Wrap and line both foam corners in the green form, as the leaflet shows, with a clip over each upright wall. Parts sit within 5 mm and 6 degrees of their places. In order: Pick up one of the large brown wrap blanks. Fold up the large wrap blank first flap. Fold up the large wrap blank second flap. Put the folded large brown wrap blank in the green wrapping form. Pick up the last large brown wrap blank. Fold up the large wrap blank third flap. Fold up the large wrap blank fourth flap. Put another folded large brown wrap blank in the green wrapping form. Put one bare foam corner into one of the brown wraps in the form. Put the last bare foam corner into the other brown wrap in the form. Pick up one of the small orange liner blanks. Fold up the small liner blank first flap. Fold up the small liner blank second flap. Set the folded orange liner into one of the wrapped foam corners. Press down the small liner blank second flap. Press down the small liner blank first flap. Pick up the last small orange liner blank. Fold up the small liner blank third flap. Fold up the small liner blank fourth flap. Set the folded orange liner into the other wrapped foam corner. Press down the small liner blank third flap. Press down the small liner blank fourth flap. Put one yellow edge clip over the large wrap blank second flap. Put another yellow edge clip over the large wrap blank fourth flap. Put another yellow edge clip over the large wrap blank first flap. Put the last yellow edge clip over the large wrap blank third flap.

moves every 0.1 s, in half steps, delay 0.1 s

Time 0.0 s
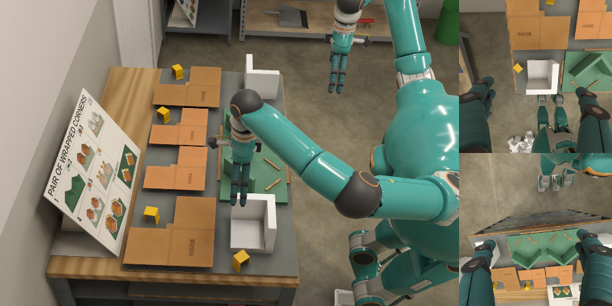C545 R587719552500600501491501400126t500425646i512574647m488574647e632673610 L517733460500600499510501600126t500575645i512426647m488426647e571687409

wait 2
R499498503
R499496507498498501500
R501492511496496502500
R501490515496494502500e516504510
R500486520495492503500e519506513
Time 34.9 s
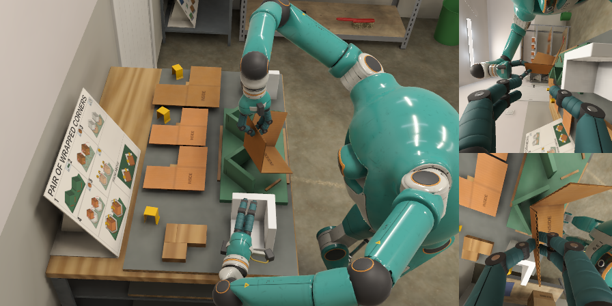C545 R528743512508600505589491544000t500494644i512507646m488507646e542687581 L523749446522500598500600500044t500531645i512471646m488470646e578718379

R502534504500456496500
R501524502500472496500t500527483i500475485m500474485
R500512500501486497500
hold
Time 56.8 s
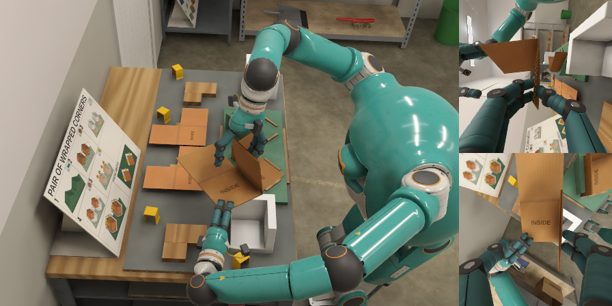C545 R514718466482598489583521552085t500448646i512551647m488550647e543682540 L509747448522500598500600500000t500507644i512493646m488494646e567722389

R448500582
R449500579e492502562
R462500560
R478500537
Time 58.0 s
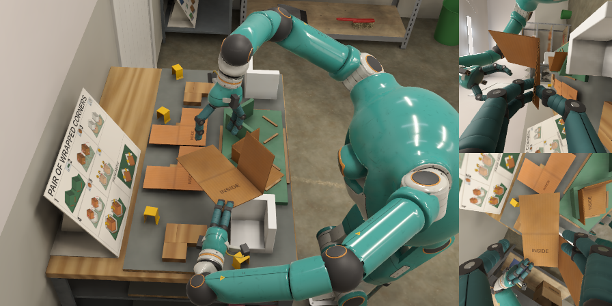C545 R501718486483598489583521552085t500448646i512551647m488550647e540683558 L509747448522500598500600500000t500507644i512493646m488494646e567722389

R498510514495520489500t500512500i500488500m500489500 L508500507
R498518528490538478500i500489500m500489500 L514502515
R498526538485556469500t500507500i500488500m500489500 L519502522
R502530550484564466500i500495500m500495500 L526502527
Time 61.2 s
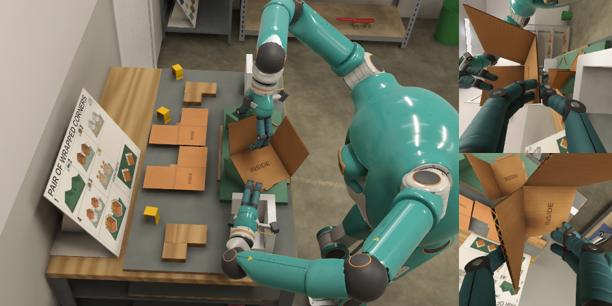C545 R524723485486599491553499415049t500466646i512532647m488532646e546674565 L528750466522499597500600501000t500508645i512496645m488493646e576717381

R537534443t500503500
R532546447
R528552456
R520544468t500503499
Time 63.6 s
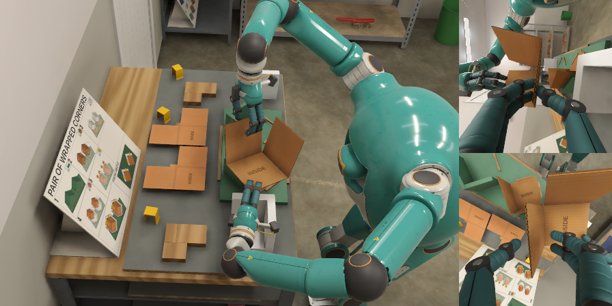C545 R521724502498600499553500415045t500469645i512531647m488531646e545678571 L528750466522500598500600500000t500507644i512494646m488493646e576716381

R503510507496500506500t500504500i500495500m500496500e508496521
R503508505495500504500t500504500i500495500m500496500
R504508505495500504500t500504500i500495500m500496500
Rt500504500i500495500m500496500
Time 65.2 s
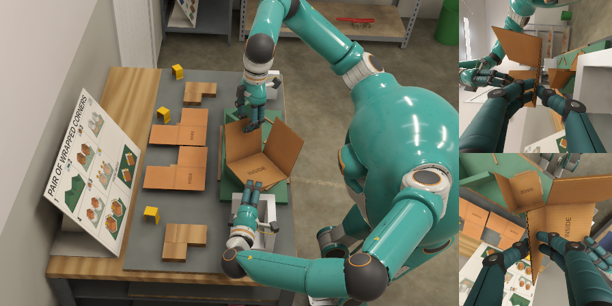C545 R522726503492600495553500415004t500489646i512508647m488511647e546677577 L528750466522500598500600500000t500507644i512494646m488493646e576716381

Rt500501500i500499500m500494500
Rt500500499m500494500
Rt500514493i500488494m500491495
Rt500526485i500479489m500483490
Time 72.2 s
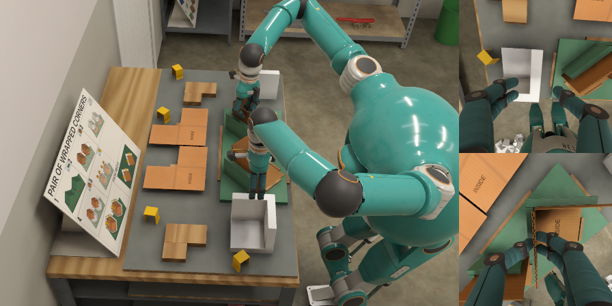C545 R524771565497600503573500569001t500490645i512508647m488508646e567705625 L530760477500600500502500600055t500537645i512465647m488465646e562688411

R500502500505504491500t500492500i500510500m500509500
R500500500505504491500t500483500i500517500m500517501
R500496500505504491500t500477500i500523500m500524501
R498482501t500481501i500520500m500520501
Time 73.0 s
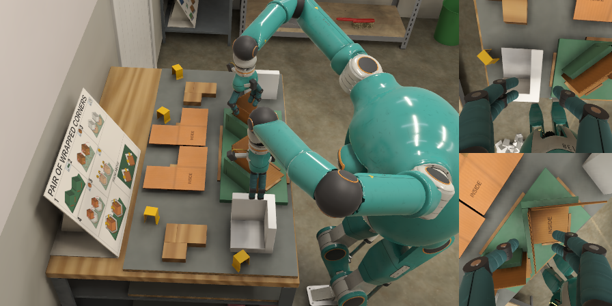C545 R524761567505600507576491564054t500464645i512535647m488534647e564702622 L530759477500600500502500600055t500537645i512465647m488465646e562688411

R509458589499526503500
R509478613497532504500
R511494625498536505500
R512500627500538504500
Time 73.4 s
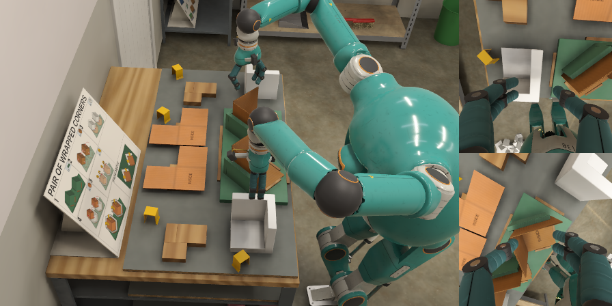C545 R526753587504600504588494547055t500463645i512535647m488535647e578702630 L530760477500600500502500600055t500537645i512465647m488465646e562688410

R512500627500538504500
R512500627497538504500
R512502627497538504500
R510510619499536503500
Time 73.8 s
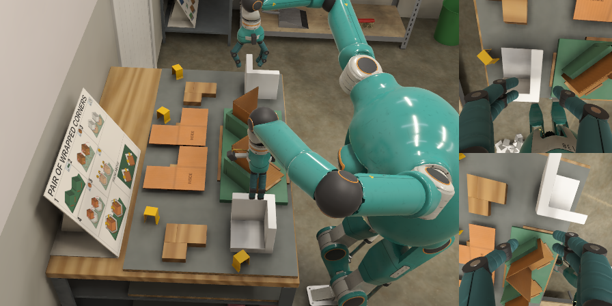C545 R529753615502600501598498520055t500463645i512535647m488535647e596704636 L530760477500600500502500600055t500537645i512465647m488465646e562688410

R510518606499532503500e534510506
R507522576499522503500
R504522545501512502500
R502514519503506501500
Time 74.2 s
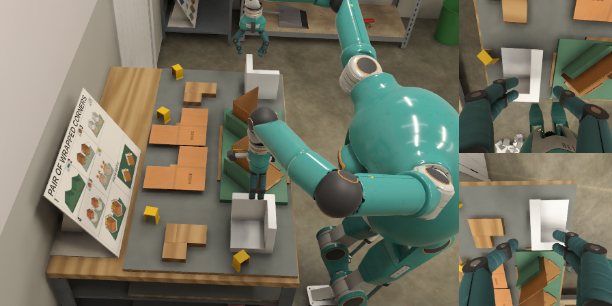C545 R531757636500600499600500499055t500463645i512536647m488535647e604706638 L530760477500600500502500600055t500537645i512465647m488465646e562688410

R500504504
hold
hold
R499512498t500508500i500491500m500491500 L500512500t500492500i500509500m500508500
R499526498t500512500i500488500m500488500 L500526500t500488500i500512500m500512500
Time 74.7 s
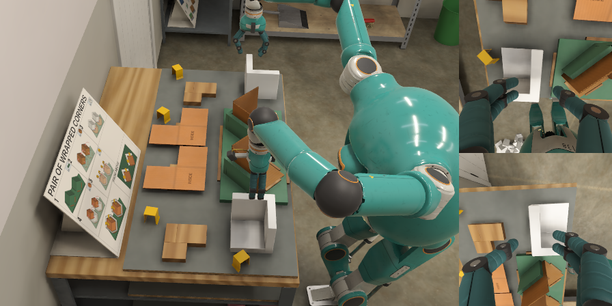C545 R531758637500600500600500498055t500463645i512536647m488535647e605706638 L530760477500600500502500600055t500537645i512465647m488465646e562688410

R500542500t500512500i500488500m500488500 L500540500t500488500i500512500m500512500
R502550499t500512500i500487500m500487500 L498548501t500488500i500513500m500512500
R502544499t500512500i500488500m500488500 L500544500t500488500i500511500m500512500
R500532500t500504499i500496499m500496499 L500530500t500497499i500503499m500502499
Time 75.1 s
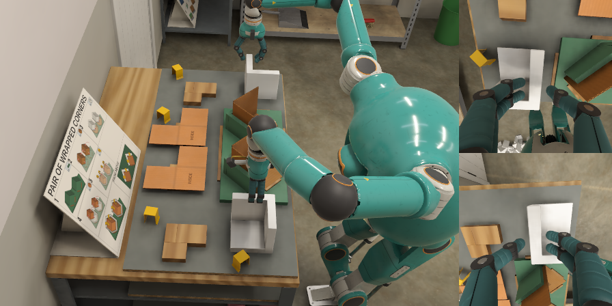C545 R531766636500600500600500498031t500476645i512523647m488523647e605706638 L530767477500600500502500600031t500525645i512477647m488477647e560692411

R500516500t500502500i500496500m500497500 L500516500t500492497i500507497m500506498
Rt500504498i500495498m500496498 Lt500487495i500511496m500509497
Rt500511496i500491497m500491497 Lt500484494i500513496m500512496
Rt500517493i500487495m500487495 Lt500486495
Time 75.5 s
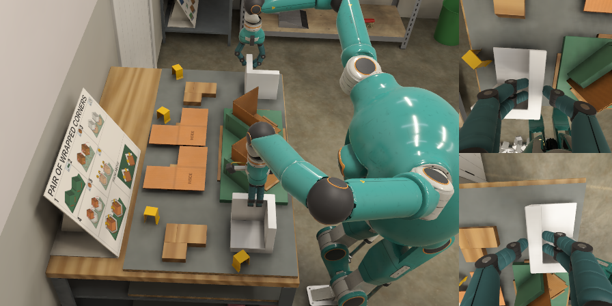C545 R531770636500600500600500498020t500480645i512517647m488517647e605706638 L530772477500600500502500600018t500518644i512483646m488483646e559694411

hold
R500500500t500516494m500488496
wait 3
R500498500 L499498498
R500490500 L499484498
R500480500 L498464501500498500500
R500468500 L500444504500496500500e514468502
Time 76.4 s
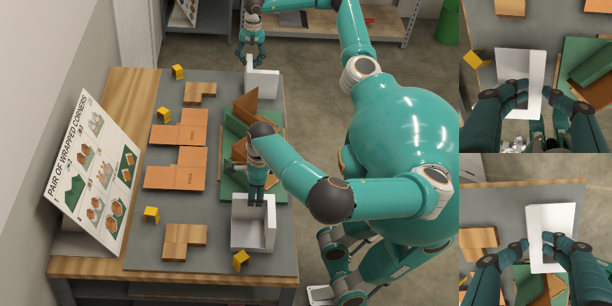C545 R531769636500600500600500498017t500482645i512517646m488517646e605705638 L530769477500600500502500600018t500518644i512483646m488483646e560693410

R501454497e501504502 L501426506500492500500
R501440493500502500500 L502402508500484500500
R500432491500504500500 L504386514500476500500
R501420488500506500500 L506384522500462500500
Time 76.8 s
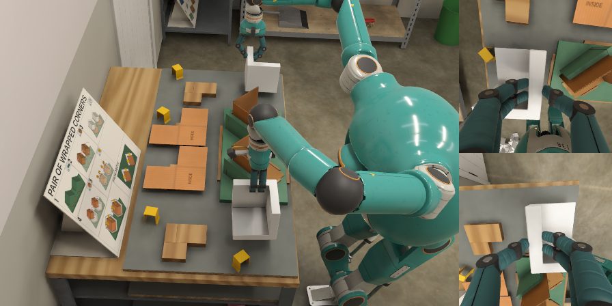C545 R531760636500600500600500498017t500482645i512517646m488517646e605706638 L530754478500600500495500600018t500518644i512483646m488483646e563686411

R502414486500506500500 L507398530500450500500e522446536
R503412483500508500500 L507428534498440501500e520450542
R503416479500510500500 L508458536498436501500
R503430465502514499500 L508482536499434503500
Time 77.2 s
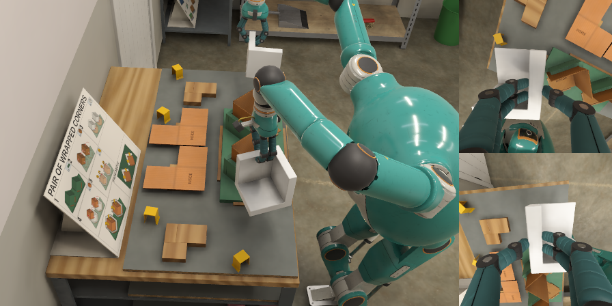C545 R532739632499600500600501491017t500482645i512517646m488517646e602704637 L531732485499600499454500589018t500518644i512483646m488483646e569673421

R505448451502520499500 L508494536501434502500
R510470433501526502500 L508498536501432502500
R512486419501532502500 L508500536501432502500e498492532
R513494412501536502500 L509500538501434502500e490502529
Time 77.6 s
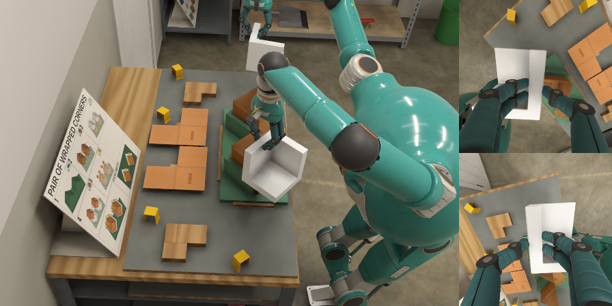C545 R533730622498600502598502478017t500482645i512517646m488517646e599703636 L533730492498600498421500561018t500518644i512483646m488483646e569670426

R513498410499538503500 L506500537501434502500e490502529
R514500407499538503500 L506500537502432504500e498494532
R516502408499538503500 L508500536502432504500e495500531
R514502414499536503500 L508500536502434504500e496500533
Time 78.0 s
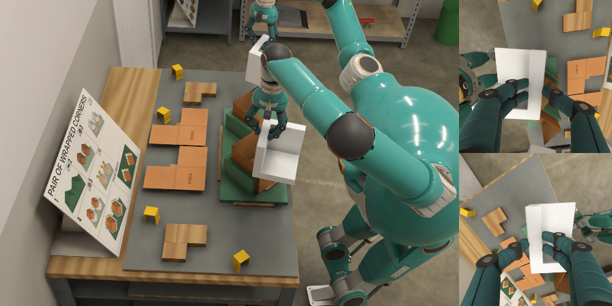C545 R536729602497600504588504452017t500482645i512517646m488517646e595702635 L534730500497600497401497514018t500518644i512483646m488483646e568669433

R511506422499534503500 L508502536501434502500e493504532
R509522434499528503500 L509502538501432502500e494502534
R506540448499520503500 L508510536502432504500e490508531
R501554469501512502500 L506530535502438504500e492508530
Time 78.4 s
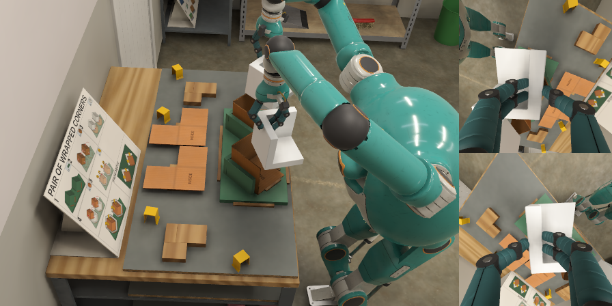C545 R538731585495600505573507432017t500482645i512517646m488517646e588701633 L536730508496600496407495464018t500518644i512483646m488483646e567670441

R495560485502506504500 L502554532502446504500e493510532
R490560494502502504500 L498570523498466505500
R492558497502500504500 L492578511496488506500m500512496
R495544498 L491566504
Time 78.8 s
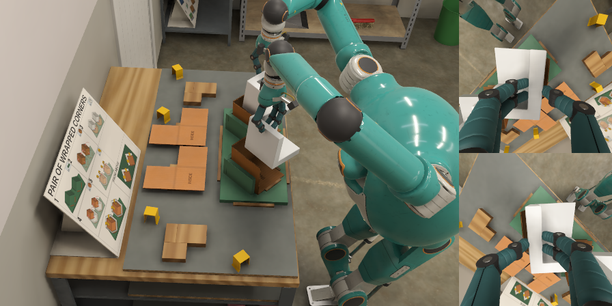C545 R538744581493600507569510428017t500482645i512517646m488517646e587702633 L537741514494600494427491432018t500518644i512483646m488483646e565672448

R497526499501500502500 L492546502499500503500
R497510499 L496524500
R500504500
hold
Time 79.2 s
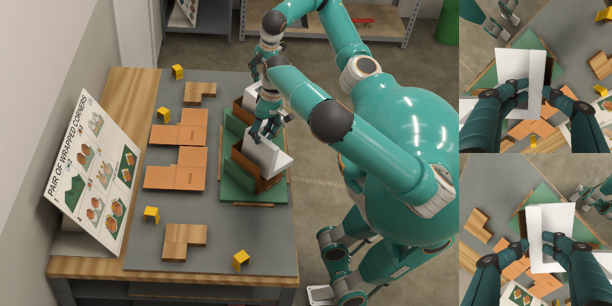C545 R537750580492599508568511428017t500482645i512517646m488517646e587702633 L535752515492599492428489431017t500518644i512483646m488483646e562676450

hold
R497504499 L497504499
R493510499 L493510499
R487520500 L486520498
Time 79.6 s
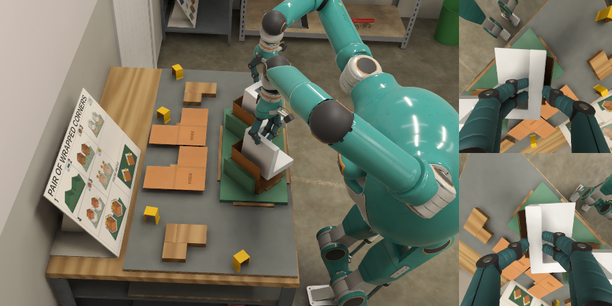C545 R537751580492599508568511428017t500482645i512517646m488517646e587702633 L535752515492599492428489431017t500518644i512483646m488483646e562676450

R483528501502500499500 L480528496
R483530501 L479532497
R482528500501500502500 L481528498
R487524500 L486524498
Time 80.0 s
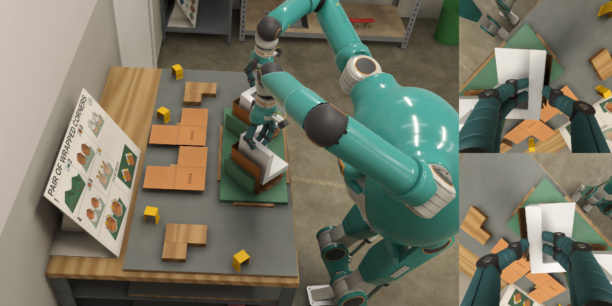C545 R533756580493599509569512428017t500482645i512517646m488517646e584703633 L531757514492599492428489431017t500518644i512483646m488483646e560679450

R489520501 L488520499
R494516501 L491518500
R496516500 L496516500
R498514501 L498514501
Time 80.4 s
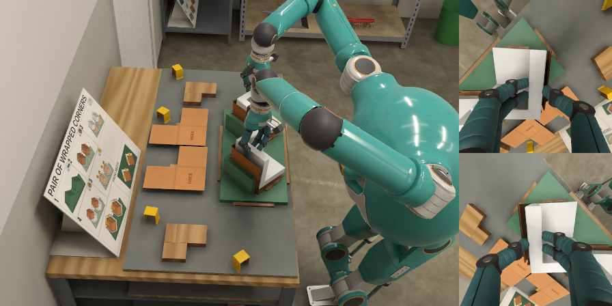C545 R531761580492599509568512428017t500482645i512517646m488517646e583704633 L529762514492599493428489432018t500518645i512484646m488483646e558682451

R500510500 L500512500
R500506500
hold
hold
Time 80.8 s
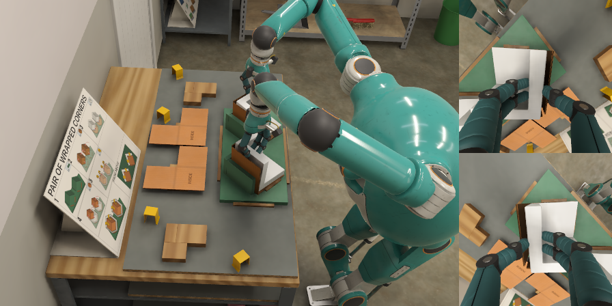C545 R531763580492599509568512428017t500482645i512516646m488516646e583704633 L529764514492599493428489431018t500518645i512484646m488484646e557683451

R500500500t500512496i500491497m500491497 L500498500499500498500t500490497i500508498m500509497
R502498499t500504499i500497499m500497499 L502498499t500496499i500503499m500503499
Rt500499500i500501500m500501500 L502498499t500501500i500499500m500499500
R502498499t500498500i500502500m500502500 L502498499t500502500i500498500m500498500
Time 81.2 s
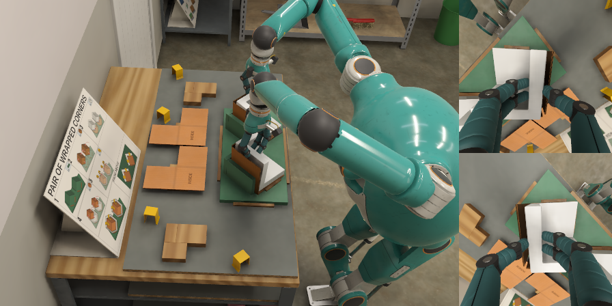C545 R531763580492599509568512428019t500481645i512517646m488517646e583704633 L529764514493599492428490432019t500519645i512483646m488483646e557683451

R503498501t500497500i500503500m500503500 L503498501t500503500i500497500m500497500
R503494501t500496500i500504500m500504500 L503494501t500504500i500496500m500496500
R500484500t500488500i500513500m500513500 L502482499t500510500i500489500m500490500
R499472498t500481500i500520500m500520500 L499470498m500490501
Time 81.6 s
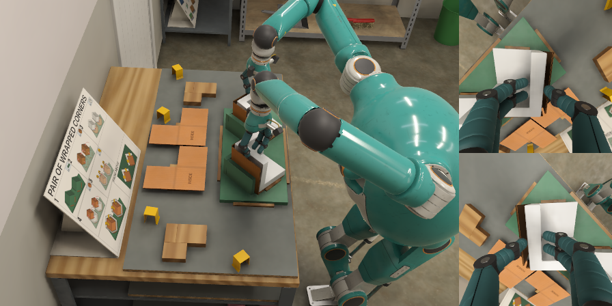C545 R531762580492599509568512428026t500477645i512520646m488520646e583704633 L529763514493599492428489432026t500523645i512480646m488480646e557683451

R495462494500498500500t500475500i500526500m500526500 L497460488506498499500
R484460485501494497500t500472500i500528500m500528500 L493460472514494498500
R462474467500486496500t500477500i500524500m500525500e449490476 L485470441531488492500
R443492450500478496500 L474484408549484486500i500499500m500499500
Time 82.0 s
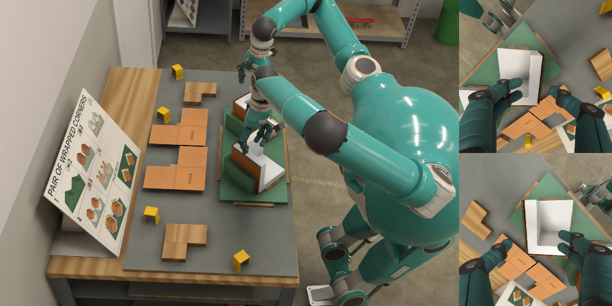C545 R529754578492599509571511430082t500449646i512549647m488549647e581703632 L528755510494600500430496429043t500531645i512471646m488471647e559680445

R424498434502472495500 L467490385562480482500
R416502425501468493500 L468492376568478479500
R412500422499466494500t500499500 L469492373568478475500
R413502424499466494500i500501500 L469494373566480471500
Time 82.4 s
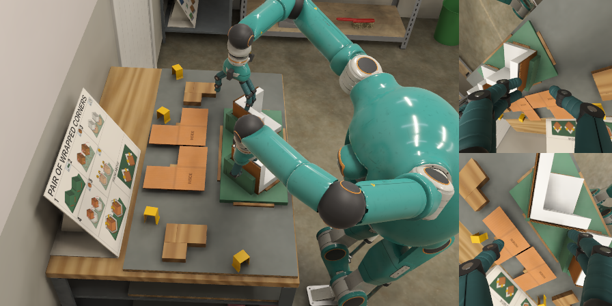C545 R512754563496600507585507448104t500439646i512559647m488560647e562702620 L522752487505589545444540427044t500531645i512470646m488470647e564691406

R419512428497466495500 L468494376565482469500
R424526432497466495500 L469494379566484466500e540580435
R434554445497468495500 L471494383564488463500
R445580455497468495500e459536446 L471494388563492461500
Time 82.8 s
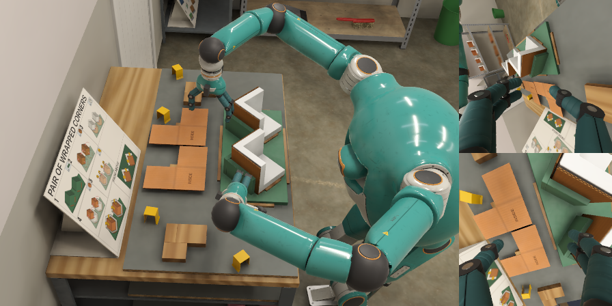C545 R495757548500600505596502471105t500439646i512560647m488561647e544705603 L516750461514554583468582452044t500531645i512470646m488470647e575710383

R453590462498468496500e467538454 L472496394562496462500
R460582466496470497500 L475496406556498464500
R473562475496478497500 L484500428543500473500
R484536485500488500500 L491500458525502484500
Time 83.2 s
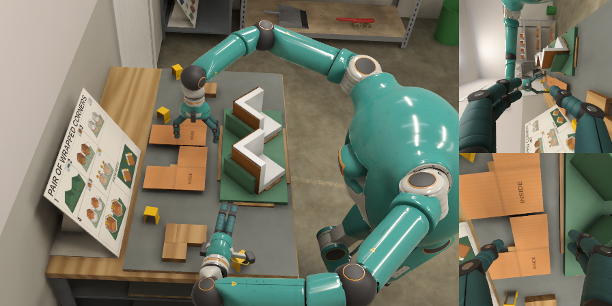C545 R485776540503600504600497494105t500439646i512560647m488561647e536714591 L510747438519509598495600492044t500531645i512470646m488470647e573727382

R493518494500494500500 L497498484512502492500
R497506499
hold
hold
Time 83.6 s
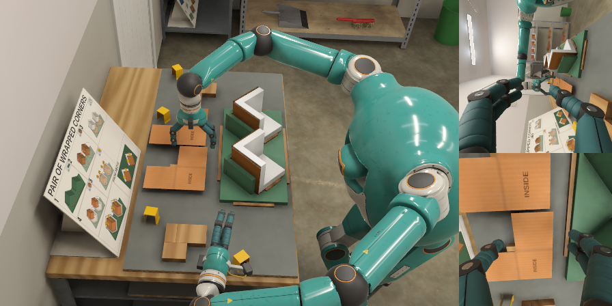C545 R483779538504600504600496498105t500439646i512560647m488561647e534717588 L509747435520500598500600500044t500531645i512470646m488470647e571732385

hold
hold
R498512501
R497528499
R497550499
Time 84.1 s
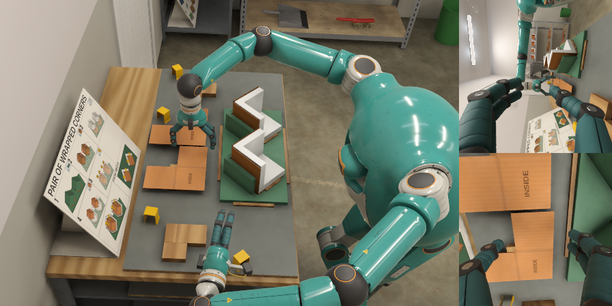C545 R483781538503600503600497498105t500439646i512560647m488561647e534717589 L509747435520500598500600500044t500531645i512470646m488470647e571732385

R498560501
R498552501
R500536500 L500500500
R500518500
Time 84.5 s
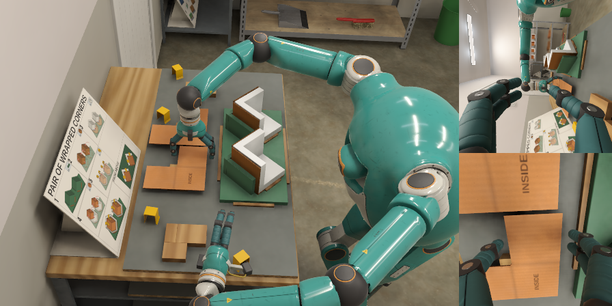C545 R483792538504600503600496498105t500439646i512560647m488561647e533723588 L509747435520500598500600500044t500531645i512470646m488470647e571732385

hold
R500500500
hold
Rt500504500i500496500m500497500
Rt500512500i500489500m500489500
Ri500489500m500489500
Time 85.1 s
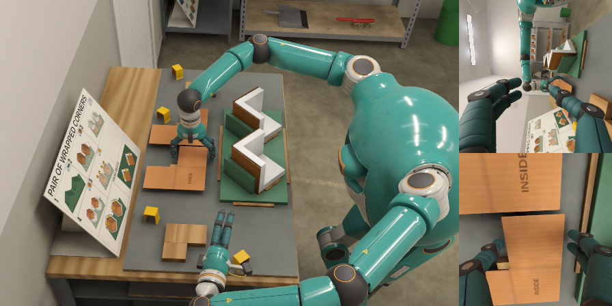C545 R483793538504600504600497498102t500440646i512559647m488559647e533724588 L509747435520500598500600500044t500531645i512470646m488470647e571732385

Rt500509500i500489500m500489500
Rt500496500i500499500m500501500
Rt500500501i500497500m500498500
Rt500507501i500494501m500495501
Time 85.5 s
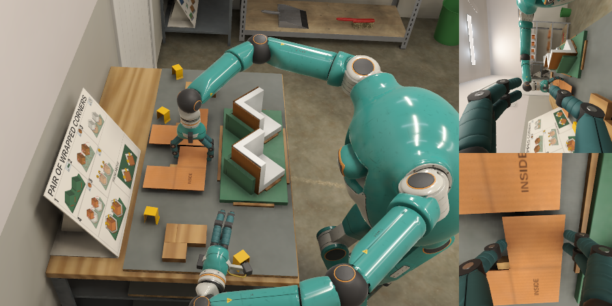C545 R483793538504600504600497498091t500444646i512552647m488553647e533724588 L509747435520500598500600500044t500531645i512470646m488470647e571732385

Rt500510501i500492501m500492501
Rt500510500i500489500m500489500
Rt500511500i500489500
hold
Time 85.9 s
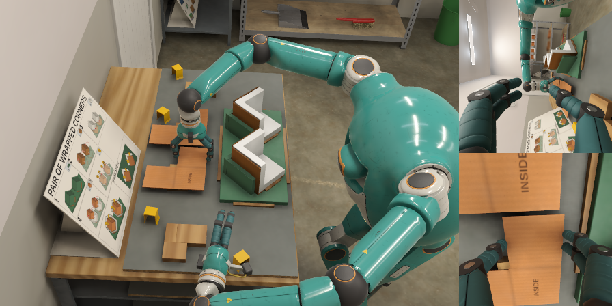C545 R483793538504600504600497498088t500445646i512550647m488550647e533724588 L509747435520500598500600500044t500531645i512470646m488470647e571732385

Rt500512500i500491500
Rt500510499i500493499m500490499
Rt500510499i500494499m500488499
Rt500510499m500487499
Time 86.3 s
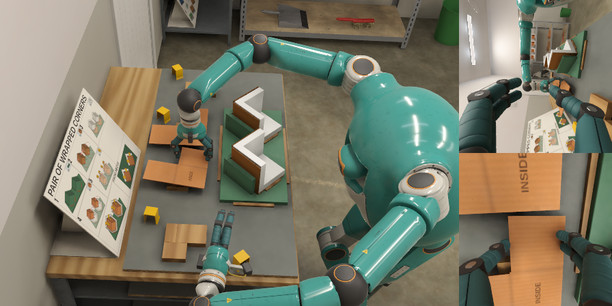C545 R483793538504600504600497498075t500452646i512540646m488548647e533724588 L509747435520500598500600500044t500531645i512470646m488470647e571732385

Ri500496500m500486499
Rt500506500i500499501m500488500
Rt500504500i500502501m500490500
Rt500503500i500504500m500491500
Rt500502500i500504500m500492500
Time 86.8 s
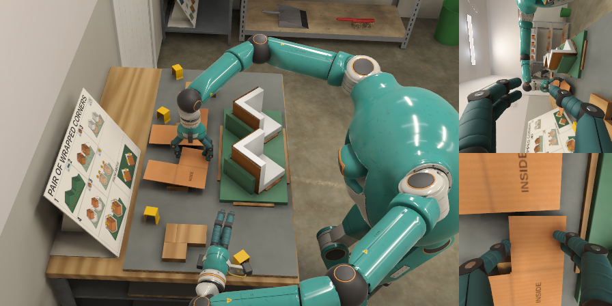C545 R483793538504600504600497498073t500453646i512536647m488549647e533724588 L509747435520500598500600500044t500531645i512470646m488470647e571732385

Rt500501500m500494500
Rt500501500i500499500m500498500
Rt500499500m500501500
Rt500498500i500499500m500503500
Rt500497500i500502500m500504500
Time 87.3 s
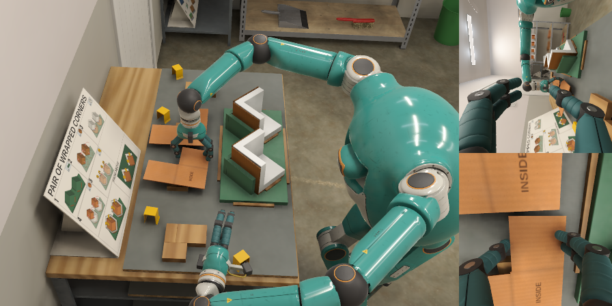C545 R483793538504600504600497498076t500451646i512538647m488549647e533724588 L509747435520500598500600500044t500531645i512470646m488470647e571732385

Rt500496500i500504500m500505500
Rt500489500i500520500m500512500
Rt500489500i500521500m500513500
Rt500492500
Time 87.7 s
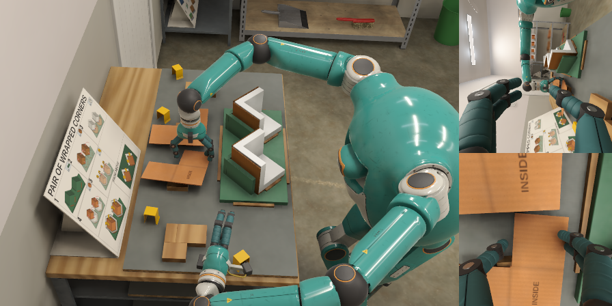C545 R483793538504600503600497498092t500444646i512548647m488558647e533724588 L509747435520500598500600500044t500531645i512470646m488470647e571732385

hold
Rm500499500
Rm500496500
hold
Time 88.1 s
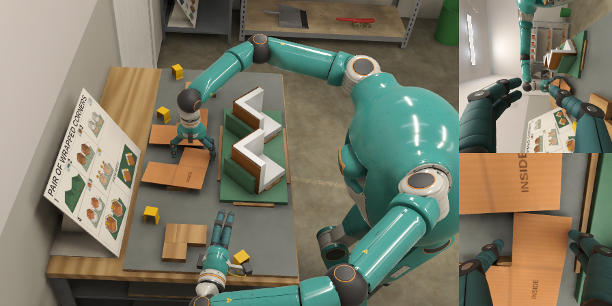C545 R483793538504600504600497498106t500439646i512560647m488564647e533724588 L509747435520500598500600500044t500531645i512470646m488470647e571732385

hold
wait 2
R500498500
R500484500
R500468500
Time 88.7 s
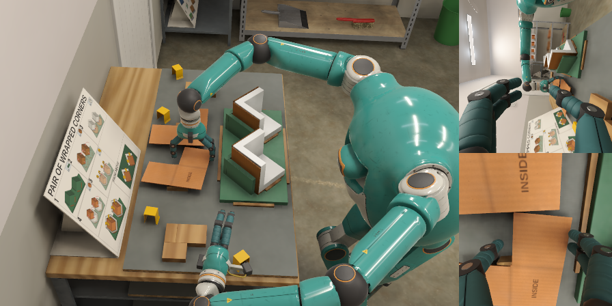C545 R483793538504600504600496498105t500439646i512560647m488561647e533724588 L509747435520500598500600500044t500531645i512470646m488470647e571732385

R500452500
R500444500
R500448500
R500460500
